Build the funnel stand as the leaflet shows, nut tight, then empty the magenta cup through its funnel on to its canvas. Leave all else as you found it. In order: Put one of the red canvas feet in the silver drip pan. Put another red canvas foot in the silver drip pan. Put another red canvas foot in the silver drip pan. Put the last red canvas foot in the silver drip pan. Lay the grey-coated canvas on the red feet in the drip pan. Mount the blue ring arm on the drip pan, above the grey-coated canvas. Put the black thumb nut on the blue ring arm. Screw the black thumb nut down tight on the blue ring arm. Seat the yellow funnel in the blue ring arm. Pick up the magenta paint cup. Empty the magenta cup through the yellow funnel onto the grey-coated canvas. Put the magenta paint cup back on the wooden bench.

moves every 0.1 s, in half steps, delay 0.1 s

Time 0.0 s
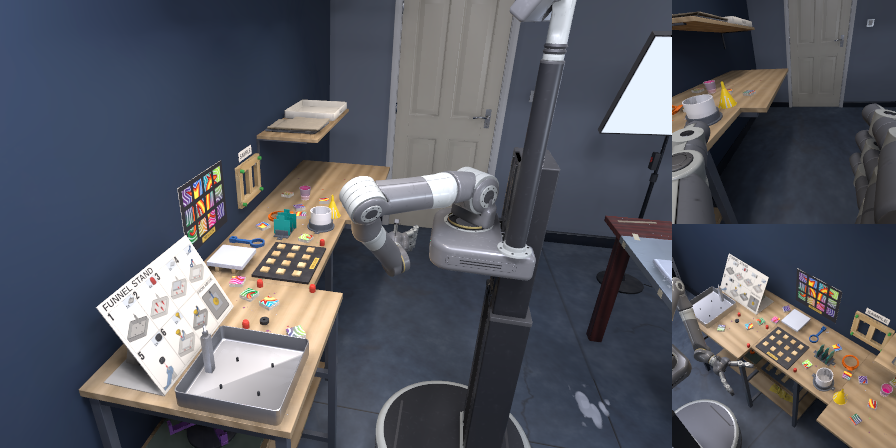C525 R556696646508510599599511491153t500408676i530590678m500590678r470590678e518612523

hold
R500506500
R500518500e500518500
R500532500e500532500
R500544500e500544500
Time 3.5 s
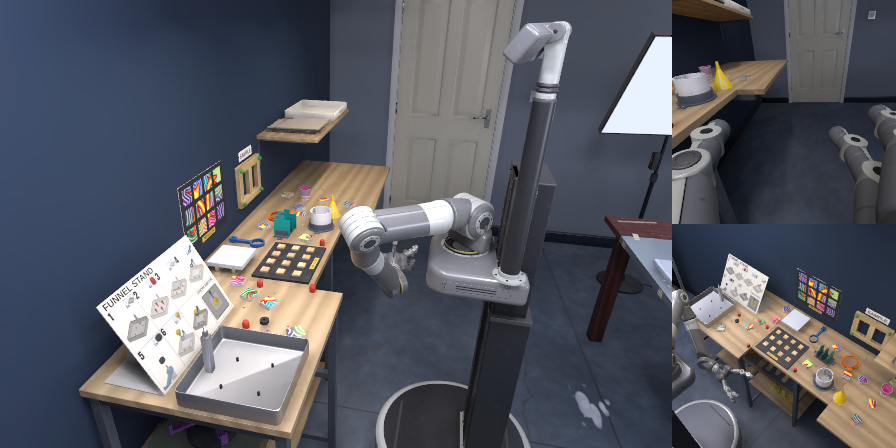C525 R556717646508510599599511491107t500429683i530593677m500559685r470593677e518633524

Rt500507500i500484505m500491499r500484505
Rt500507500i500484504m500494499r500484504
Rt500507500i500484503m500494499r500484503
Rt500507500i500484503m500494499r500484503
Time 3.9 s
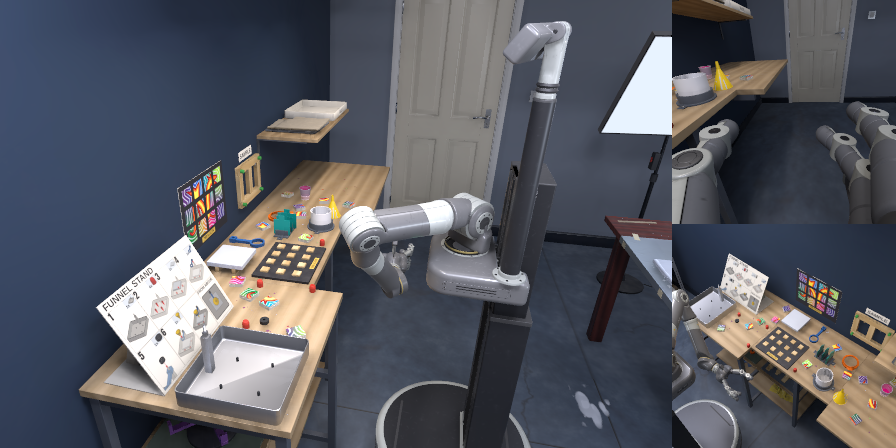C525 R556717646508510599599511491085t500438683i530573684m500546684r470573684e518633524

R493496505498500500500t500507499i500484502m500495498r500484502
R481492510494498499500t500508499i500486501m500496498r500484501
R464488521490496499500t500508498m500496498r500484500
R445486535484494497500t500509498i500493499m500495498r500484500
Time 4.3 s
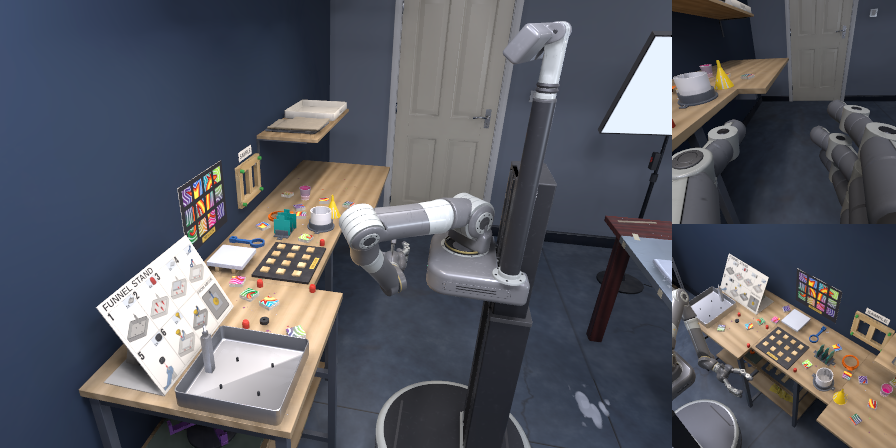C525 R554716647507512599599511491070t500446683i530554686m500539682r470553686e518631524

R428488548478492496500t500510498i500495499m500495498r500484499
R415488559474492496500t500510497i500495499m500495498r500484498
R412492565470490495500t500510497i500495499m500496498r500484498
R418496567468488495500t500509496i500495499r500484497
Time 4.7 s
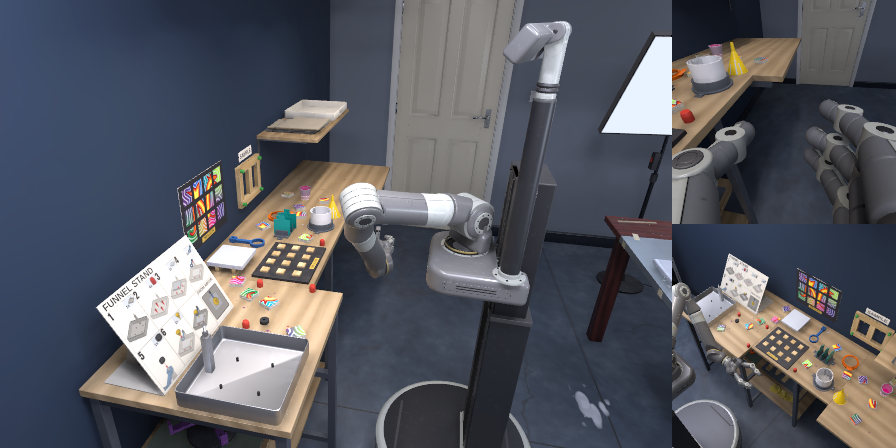C525 R538714657503527596600507495054t500457680i530546685m500533680r470533685e517617533

R424498568464486495500t500507497i500495498r500484496
R426500566462486495500i500496498r500485495
R424502568462486497500i500496498r500485495
R418504569462486497500t500501499i500495498r500485494
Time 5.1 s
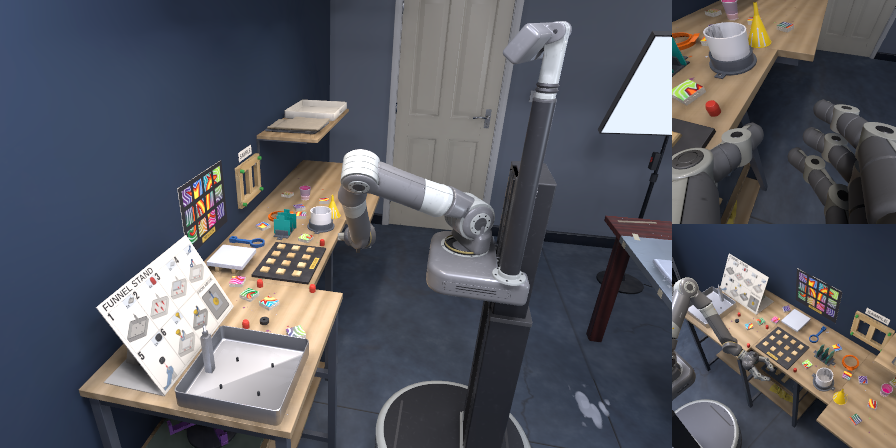C525 R520714671497551586600502502042t500466677i530539683m500531679r470514681e518600552

R413506571462486495500t500501499i500495498r500486494
R412510571464486495500i500495498r500486493
R416514565466488497500i500495498r500486492
R427518556470490497500i500496498r500489493
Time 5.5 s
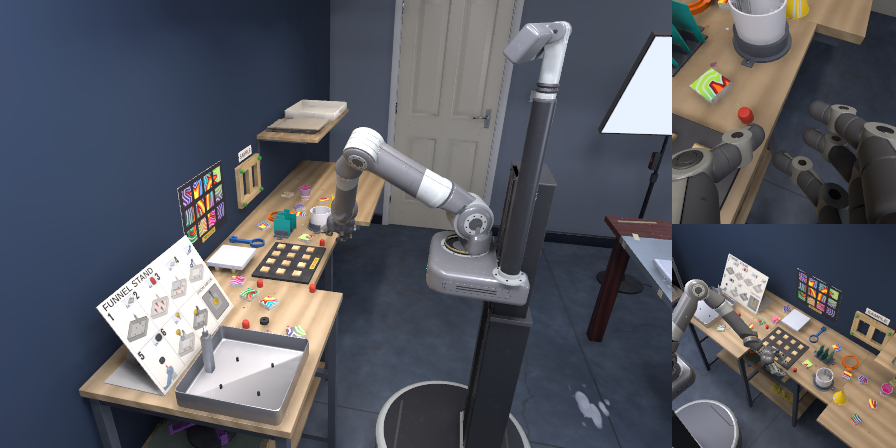C525 R501716686492573568599499512041t500467676i530534681m500531679r470496674e521592575

R446518541476492498500i500496498r500492494
R464516525484494499500r500495495
R481510512492496501500i500499499r500496495
Rr500497496
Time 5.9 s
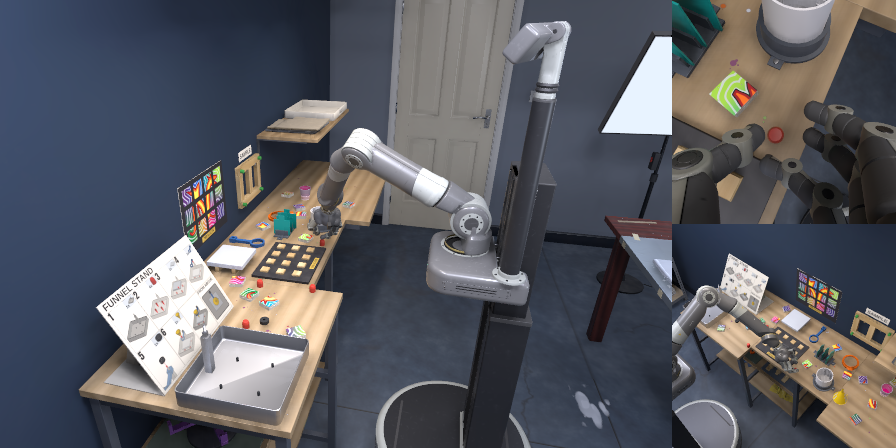C525 R489720696491584553598499518041t500467676i530529679m500531679r470485666e520597589

Rr500497496
Rr500498496
Rr500498496
Rr500498496
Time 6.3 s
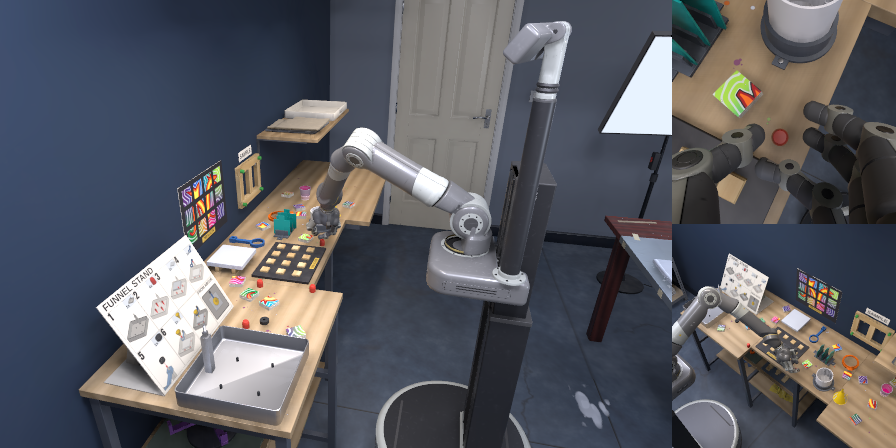C525 R488721696490585552598500518041t500467676i530528678m500531679r470480660e521597591

Rr500498496
Rr500498496
Rr500498495
Rr500498495
Rr500498495
Rr500499495
Rr500499495
Rr500499495
R500506500r500499495
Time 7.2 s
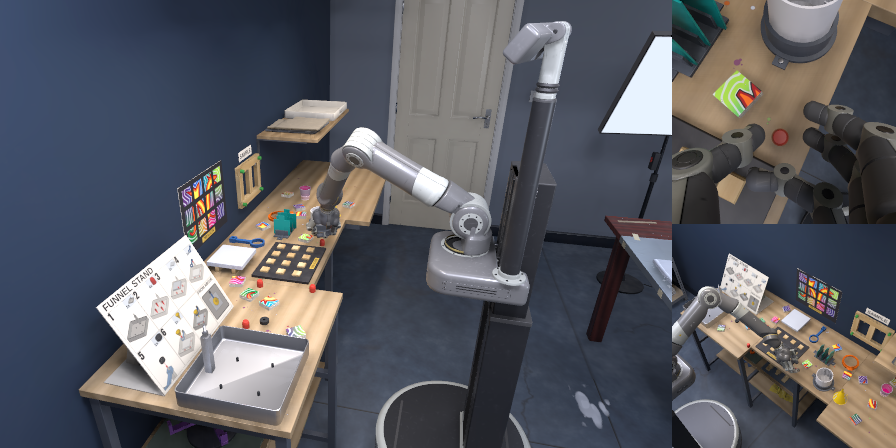C525 R488721696490585552598500518040t500467676i530528678m500531679r470476646e521597591

R498514498r500499495
R498522498r500499495
R498530498r500499495
R498534498r500499495
